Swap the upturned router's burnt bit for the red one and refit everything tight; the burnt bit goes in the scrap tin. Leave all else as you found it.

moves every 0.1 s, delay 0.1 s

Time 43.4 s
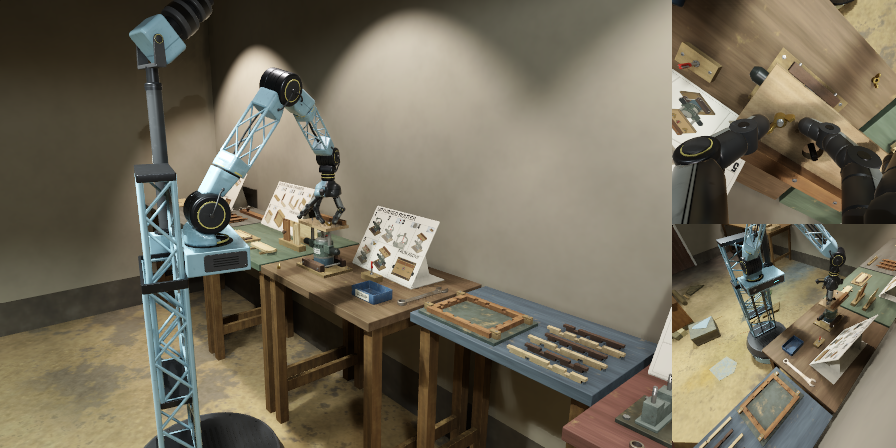C514 R491620772500600500405500532031t500471676i530624657m500526678r470624657e454483686

R480499516
R475499505
R474499495
R480499484t500503499
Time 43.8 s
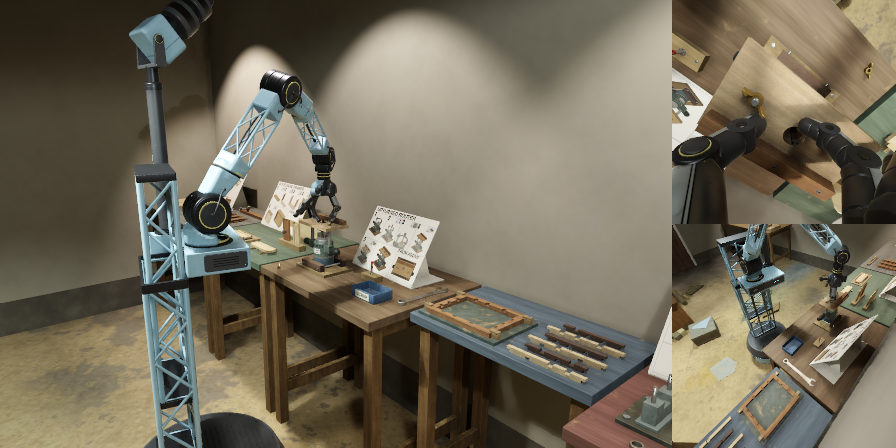C514 R485620778500600500405500532034t500469677i530624657m500526678r470624657e452484690

R488500477
R499500474t500504499
R509500475
R519500482
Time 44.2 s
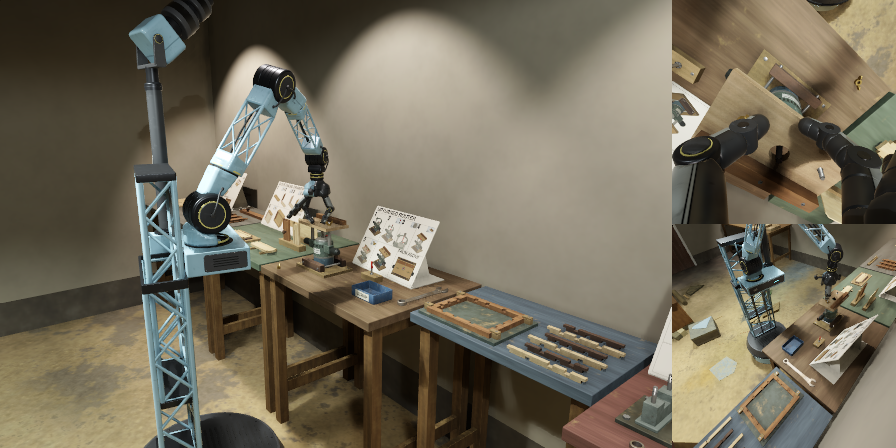C514 R479620771501600500405501531030t500472675i530624657m500526678r470624657e447480685

R525500491
R526500503t500497501
R523500512t500496501
R514500521t500495501
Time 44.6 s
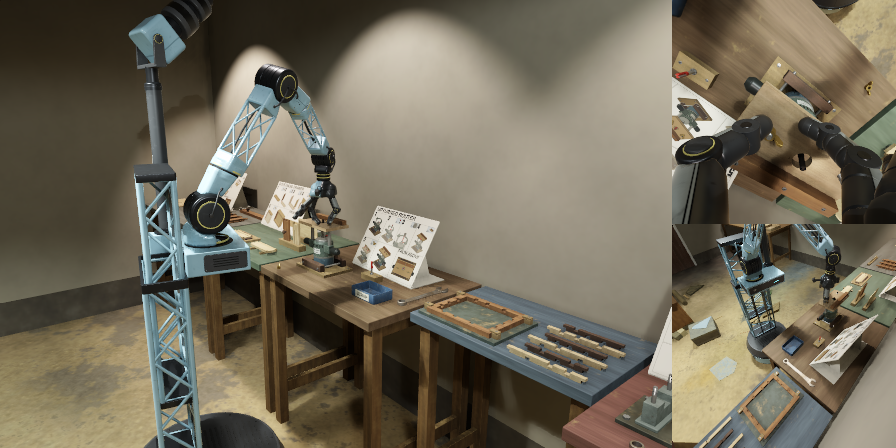C514 R488620767500600500405500531027t500475675i530624657m500526678r470624657e451480682

R504500525t500495501
R493500525
R483500519
R477499510
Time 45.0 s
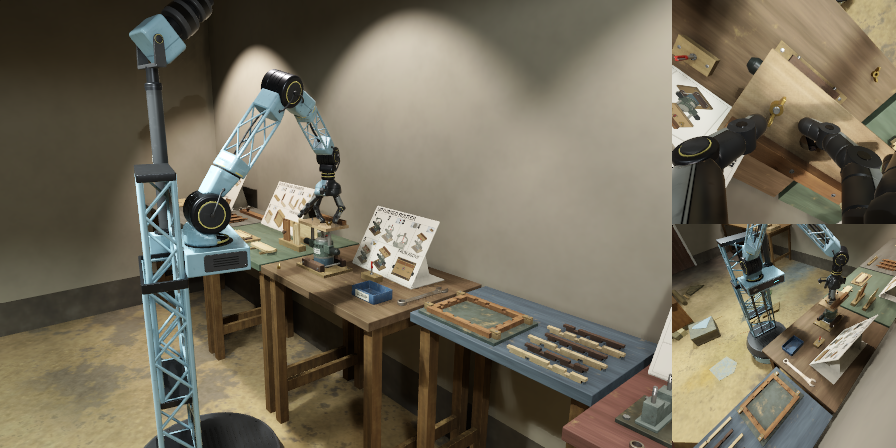C514 R490620775500600500405500532034t500468676i530624657m500526678r470624657e454484688

R474499500t500503500
R477499489t500504499
R483500480t500505499
R494500475t500505499
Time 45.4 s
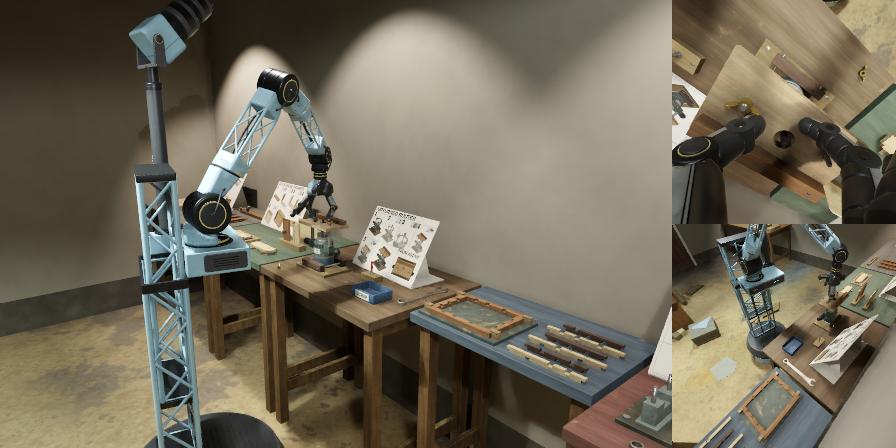C514 R481620777500600500405500531035t500468677i530624657m500526678r470624657e450482688

R504500474
R515500479
R521500485
R525500497t500498500
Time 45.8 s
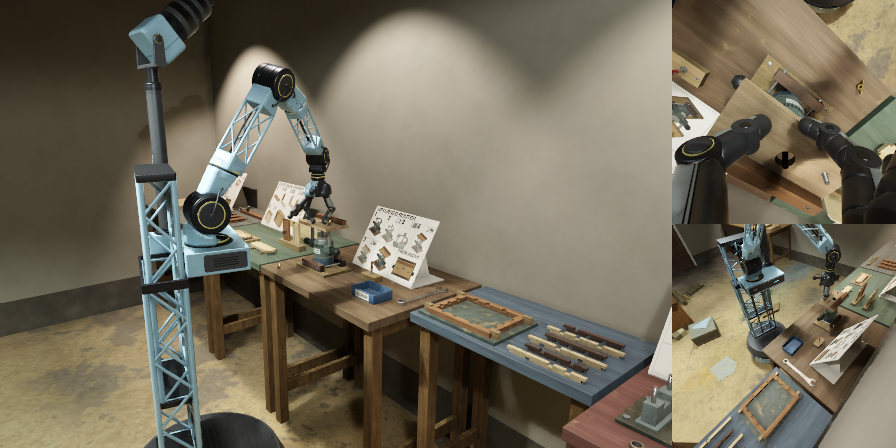C514 R482620768501600500405501531028t500474675i530624657m500526678r470624657e448479683

R525500507t500497500
R519500518t500496501
R510500523t500495501
R498500525
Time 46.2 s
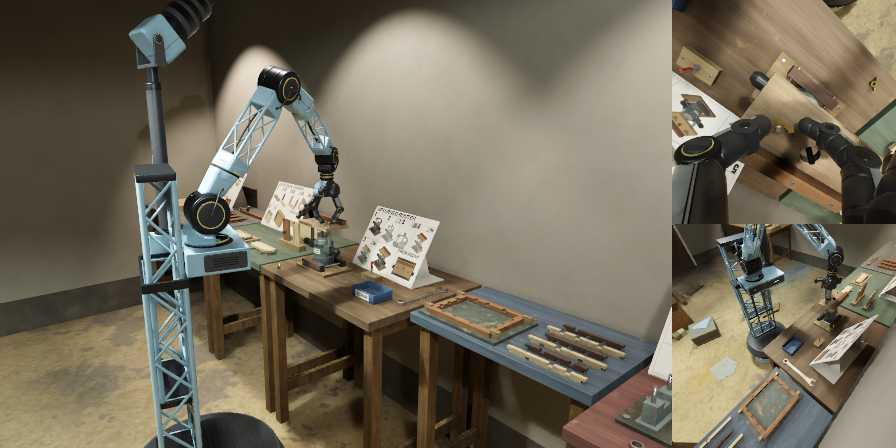C514 R491619769500600500405500532029t500474675i530624657m500526678r470624657e453482684

R488500523
R479500515
R475499505
R475499493t500503500
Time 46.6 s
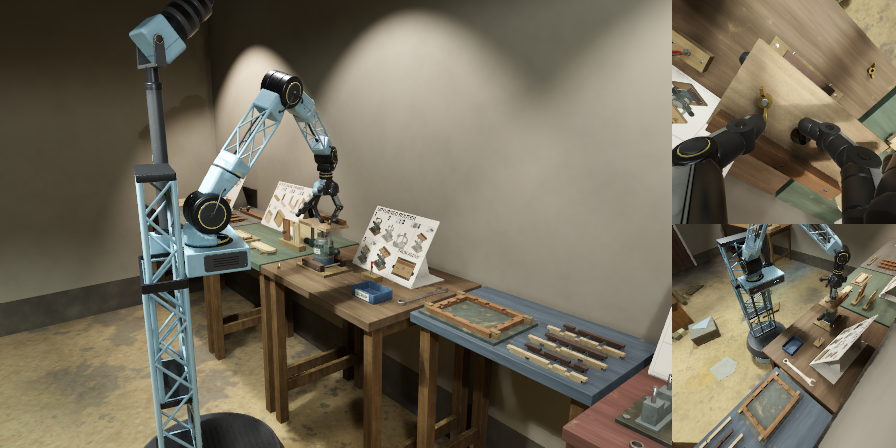C514 R488620778500600500405500532035t500468676i530624657m500526678r470624657e453484689

R480499485
R488500478t500505499
R498500474
R510500475t500503499
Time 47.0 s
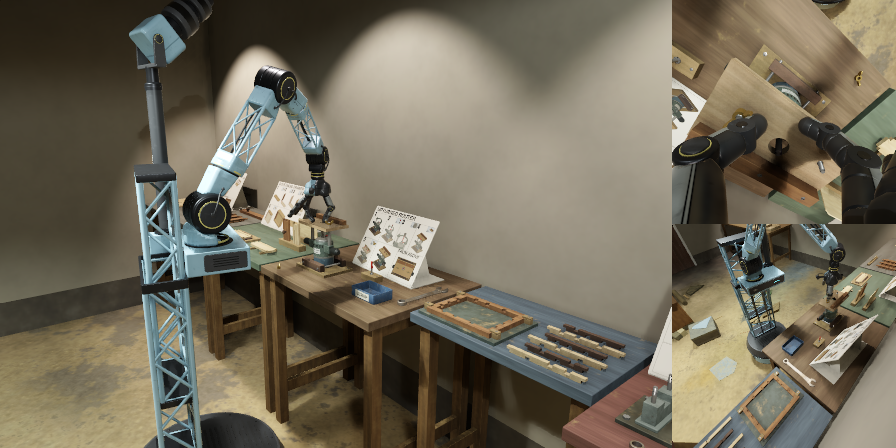C514 R480619774501600500405501531032t500470676i530624657m500526678r470624657e448480686

R519500481
R524500491t500499501
R526501502t500497501
R522500513t500496502
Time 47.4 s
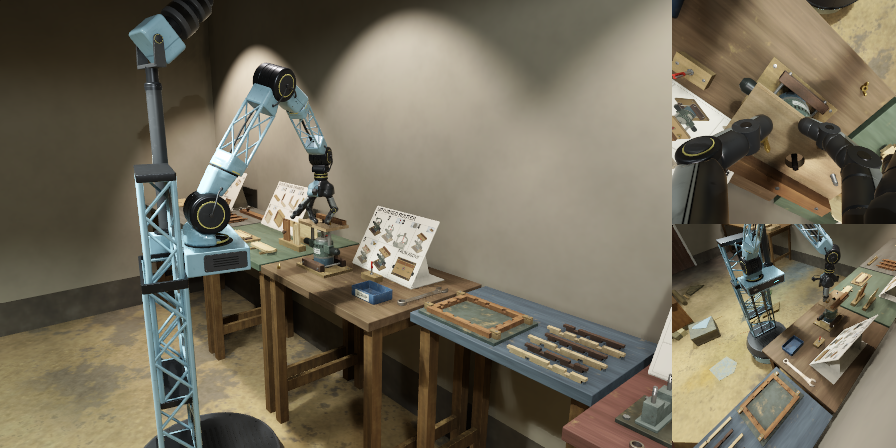C514 R485619766500600500405500531027t500476675i530624657m500526678r470624657e449479682

R515500521t500495501
R503500525t500495501
R493500525
R483500519
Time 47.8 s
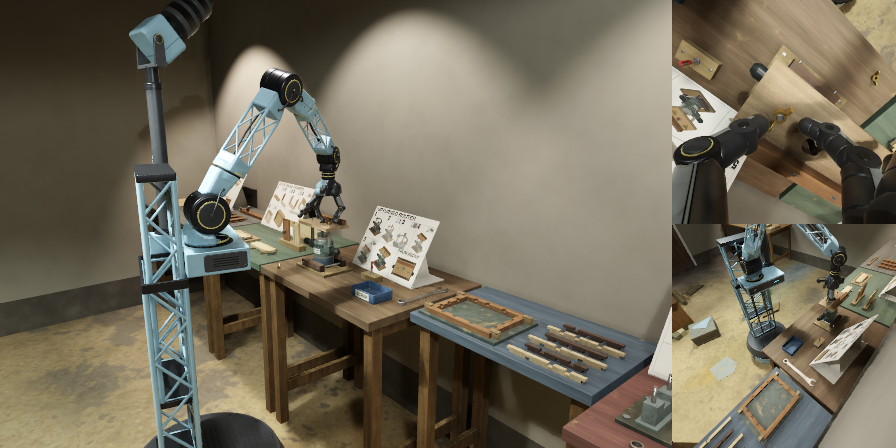C514 R491619773500600500405500532032t500471676i530624657m500526678r470624657e454484686

R477499511
R475499499
R477499489t500503499
R484500480t500504499
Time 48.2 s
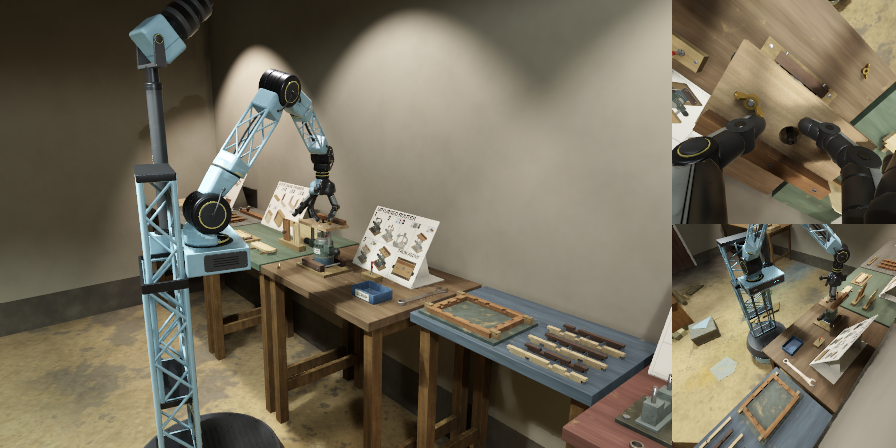C514 R484619778500600500405500532035t500467677i530624657m500526678r470624657e451483689

R492500475t500505499
R504500474
R514500478t500502500
R523500486
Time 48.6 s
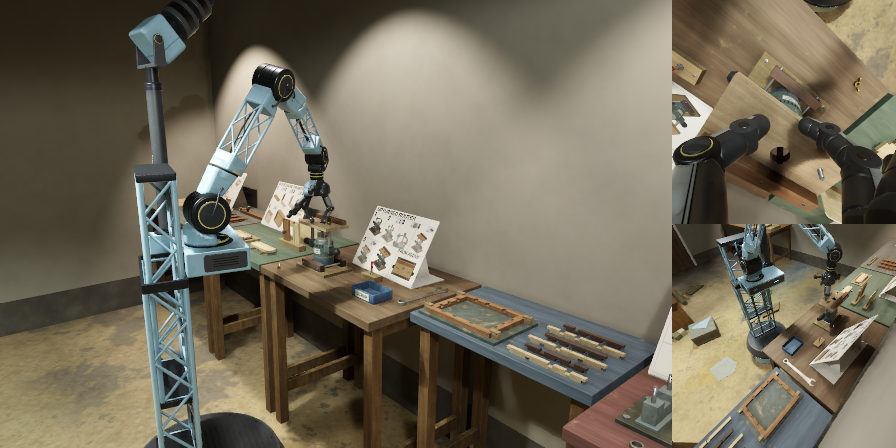C514 R480619770501600500405501531029t500473675i530624657m500526678r470624657e447479684

R526500496t500498501
R524500508t500496501
R518501517e509510513
R507500522e505509516
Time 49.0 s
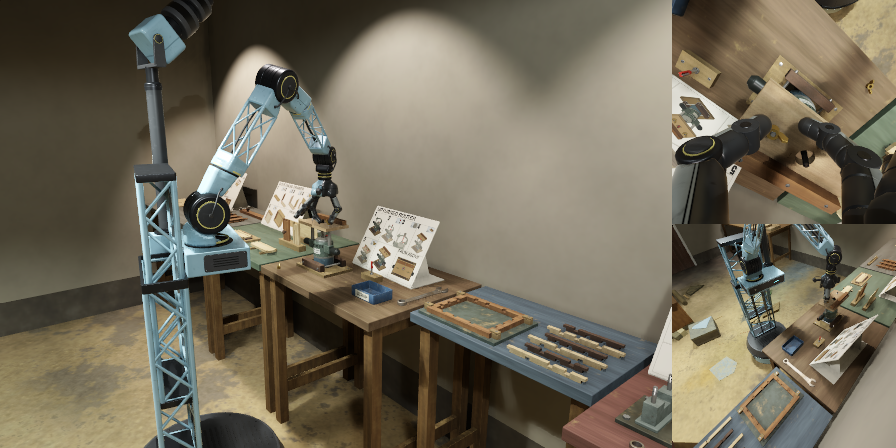C514 R489619767500600500405500531029t500473676i530624657m500526678r470624657e451481682

R499500522
R502500511501500502500
R509502499502500505500
R511501494503500505500
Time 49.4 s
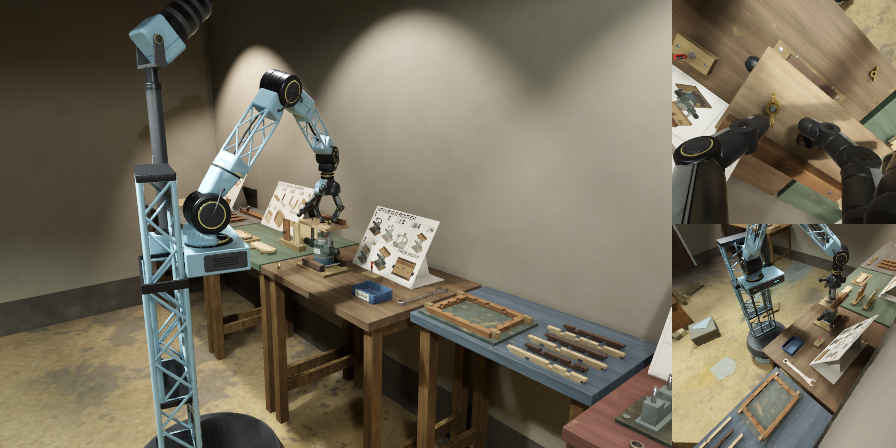C514 R490619775499600500405499531031t500472676i530624657m500526678r470624657e454484687

hold
hold
hold
hold
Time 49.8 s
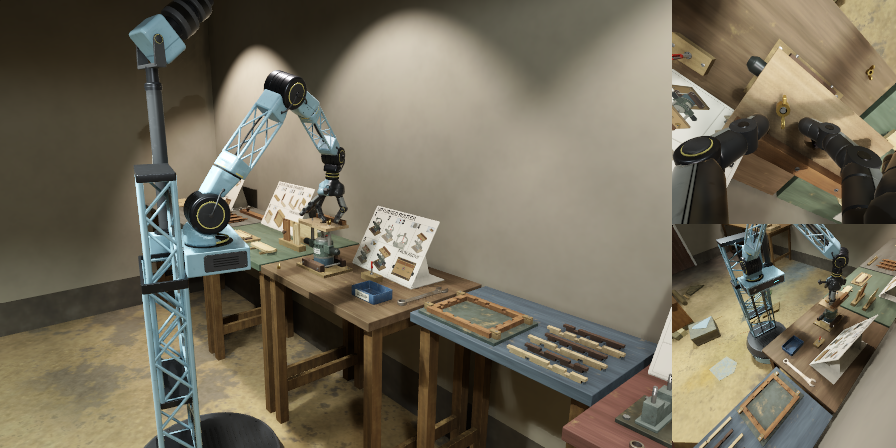C514 R493619774495600502405494531031t500472676i530624657m500526678r470624657e457485685

R500500499
hold
R499500499
hold
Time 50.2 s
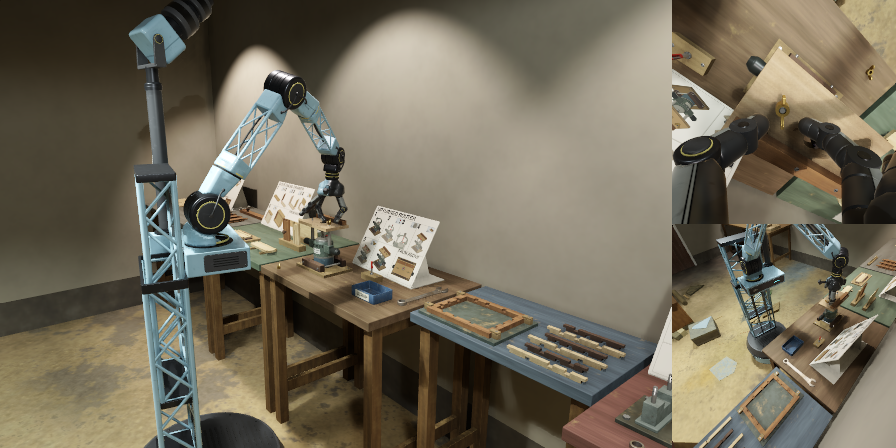C514 R493619774495600502405494531031t500472676i530624657m500526678r470624657e457485685

R500500499
hold
hold
Rt500504500m500496500
R500500499499501500500t500505500m500495500
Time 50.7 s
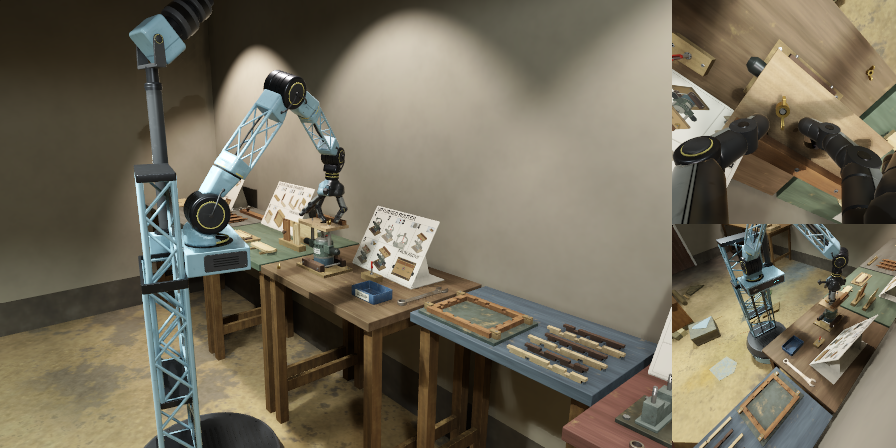C514 R493620774495600502405494531031t500472676i530624657m500526678r470624657e457485685

Rt500505500m500495500
Rt500505500m500495500
Rt500505500m500495500
Rt500505500m500495500
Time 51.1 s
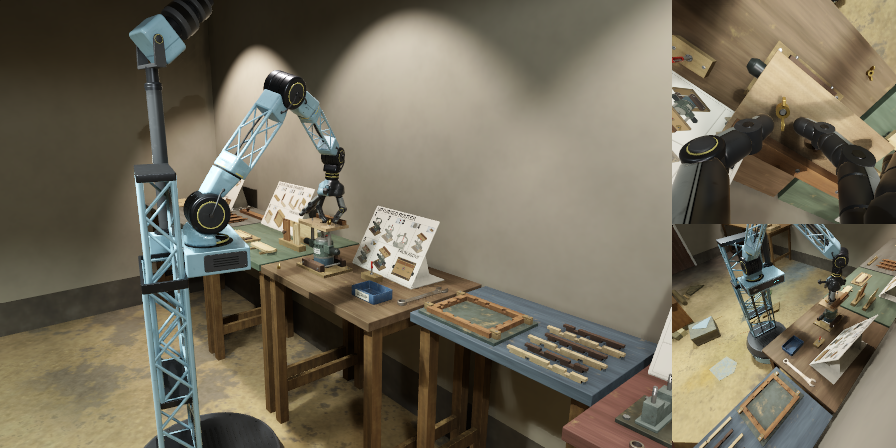C514 R493620773495600502405494532020t500477676i530624657m500521678r470624657e457485685

Rt500505500m500495500
Rt500505500m500495500
Rt500505500m500495500
Rt500505500m500495500
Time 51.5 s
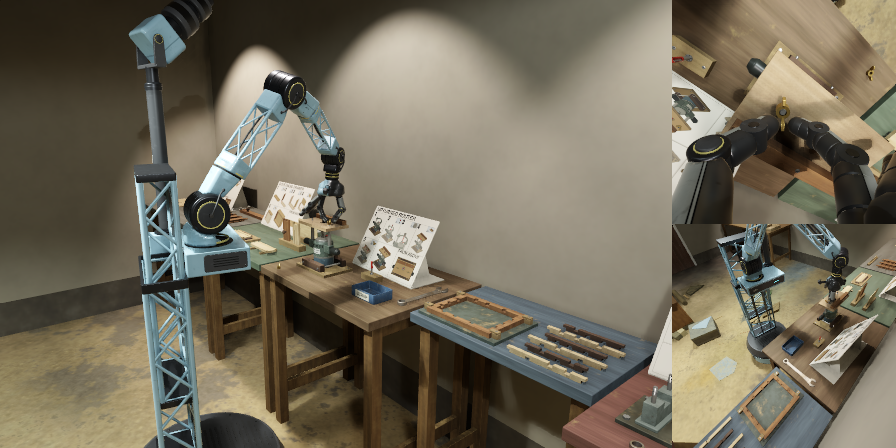C514 R493620773495600502405494532007t500483676i530624657m500514678r470624657e457485685

Rt500505500m500495500
Rt500505500m500495500
Rt500502499i500500501m500496498r500500501
Rt500505497i500495504m500491495r500495504
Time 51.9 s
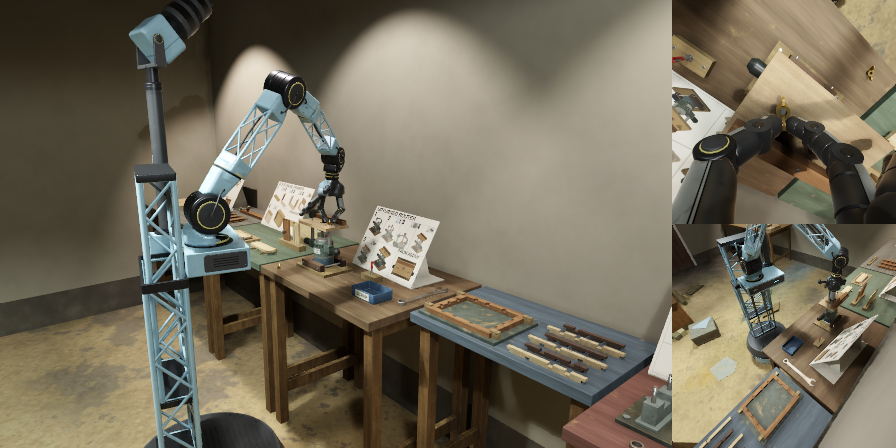C514 R493619773495600502405494532000t500487677i530625657m500511679r470625657e457485685

Rt500508496i500493506m500486493r500493506
Rt500509496i500490508r500490508
Rt500509496i500493505m500486494r500493505
Ri500496503r500496503
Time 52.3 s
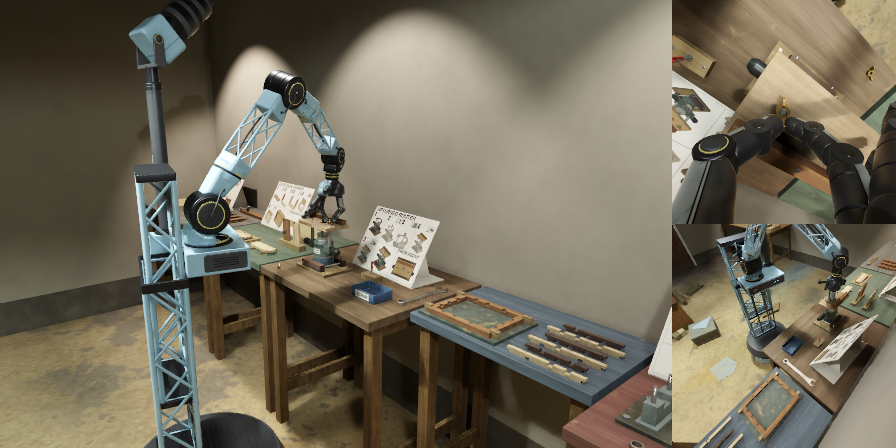C514 R493620773495600502405494532000t500487676i530612667m500509678r470612667e457485685

Ri500499501r500499501
Ri500501499r500501499
Rt500506498m500491496
Rt500504499m500494498
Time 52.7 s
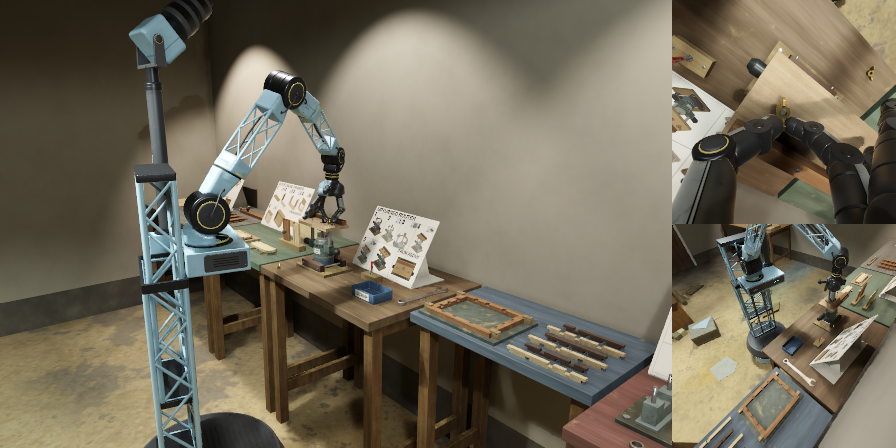C514 R493620773495600502405494532000t500487675i530608670m500509678r470608670e457485685

Ri500498501r500498501
hold
hold
R500498500
R500496500
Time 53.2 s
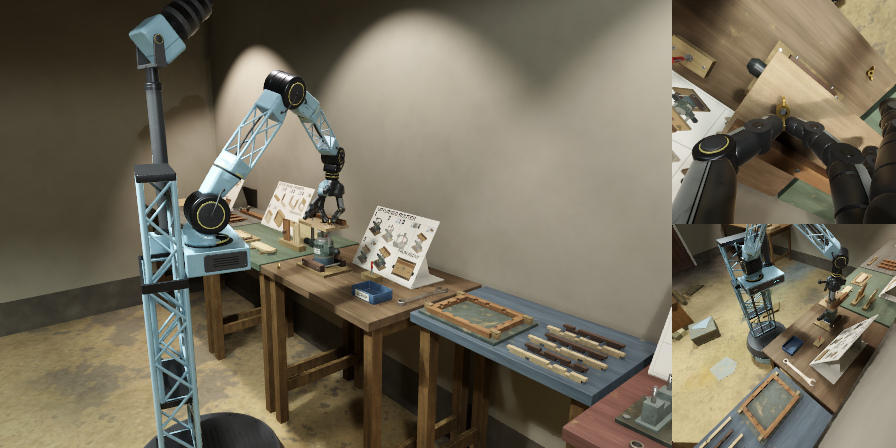C514 R493620773495600502405494532000t500487676i530607671m500510678r470607671e457485685

R500494500
R500493500
R500489500
R500486500
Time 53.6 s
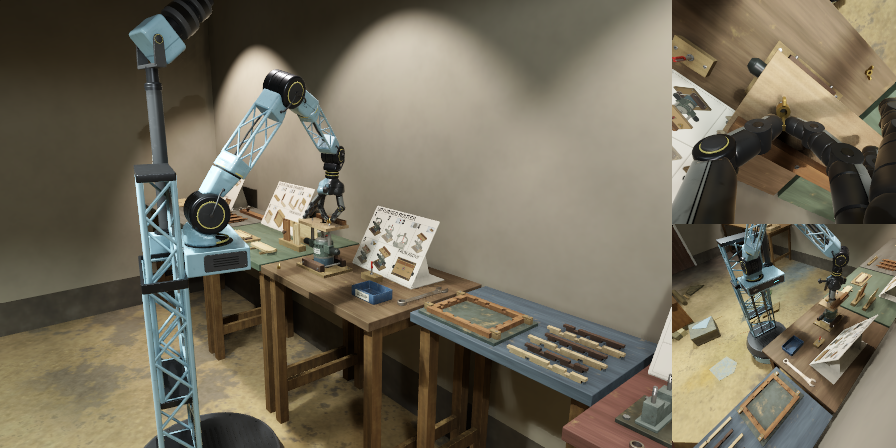C514 R493618773495600502405494532000t500487676i530607671m500510678r470607671e456484685

R500489500
hold
hold
hold
